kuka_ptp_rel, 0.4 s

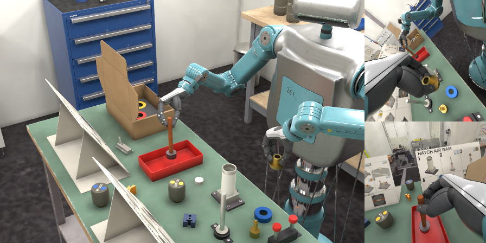R joints 14 33 -4 123 31 -67 71, 517 -238 189, 38 63 -67, 86 -50 1, 9, tips 16 32 124, 21 57 125, 5 55 125. L joints 114 63 -108 118 120 -56 -39, 386 188 249, -1 1 -100, -10 100 1, 18, tips 17 -28 124, 22 -62 125, 5 -60 125. Torso joints 376. Base. Camera 1166 971 1049, -43 -73 -53, -86 51 -1

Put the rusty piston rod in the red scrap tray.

R: PTP_REL {A1 -2.36, A2 -0.96, A3 -1.69, A4 -2.08, A5 -3.71, A6 3.60, A7 -1.82}
R: GRIP(0.0)
R: SET_index({index_x -0.3, index_y 1.1, index_z 0.9})
L: GRIP(3.5)
